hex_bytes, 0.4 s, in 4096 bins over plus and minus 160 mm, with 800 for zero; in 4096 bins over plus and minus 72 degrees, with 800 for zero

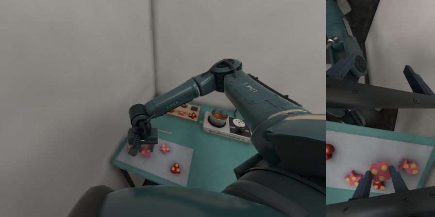R -75 488 269, 1 100 -1, -100 1 -3, 40. L -265 796 -202, -23 81 54, -94 -33 10, 110. Base. Head -27 43. Camera 1343, 0 68 74, 100 0 0

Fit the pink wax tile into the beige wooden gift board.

4B24B87BB7FD803650AC4800800800800800800000800800800800800
